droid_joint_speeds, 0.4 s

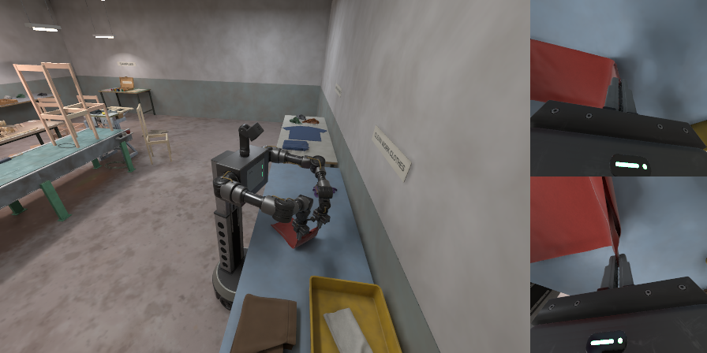R joints 91 6 -110 94 -70 1 114, 482 -50 127, -3 1 -100, 89 -45 -3, 5. L joints 91 10 -112 77 -70 7 41, 566 116 127, -3 2 -100, 89 -45 -3, 3. Torso joints 813. Base. Camera 768 -1068 1180, -41 76 -50, 88 48 2

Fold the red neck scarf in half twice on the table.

[0.12, -0.05, -0.01, 0.27, 0.10, 0.15, 0.32, 0.94, 0.18, 0.13, -0.11, 0.47, 0.00, 0.11, 0.30, 1.00, -0.006, 0.000, 0.000, 0.000]
